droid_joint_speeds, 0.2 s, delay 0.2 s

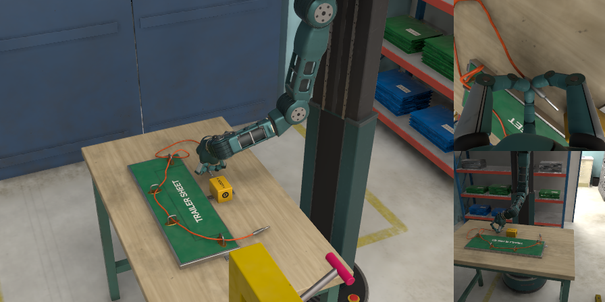R joints 24 3 71 -65 -79 -78, 299 -266 847, -13 -37 -92, 30 87 -39, 7, tips 0 -8 131, 13 7 136, -11 6 137. Torso joints 841. Base. Camera 1484 1113 2148, -57 -61 -56, -73 68 0

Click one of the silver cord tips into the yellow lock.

[-0.44, 0.16, -0.44, -0.25, -0.34, 0.18, 1.00, 0.000, 0.000, 0.000, 0.000, 0.000, 0.000, 0.000, 0.000, 0.000, 0.000, 0.000, 0.000, 0.00]
